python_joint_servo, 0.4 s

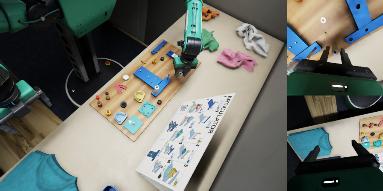R joints 7 107 5 110 110 -96 20, 429 -522 1085, 0 0 -100, 0 100 0, 110. L joints 88 28 -96 87 88 -83 15, 644 117 856, 1 0 -100, 70 72 1, 38. Torso joints 565. Base. Camera 805 -487 1612, -26 42 -87, 77 63 7
right.servo_j([0.129, 1.868, 0.096, 1.914, 1.928, -1.677, 0.356])
right.gripper.move(0.110)
left.servo_j([1.531, 0.490, -1.672, 1.512, 1.534, -1.447, 0.254])
left.gripper.move(0.038)
torso.move(0.565)
base.move(0.000, 0.000, 0.000)

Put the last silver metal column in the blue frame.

left.servo_j([1.532, 0.490, -1.671, 1.512, 1.535, -1.449, 0.253])
left.gripper.move(0.000)
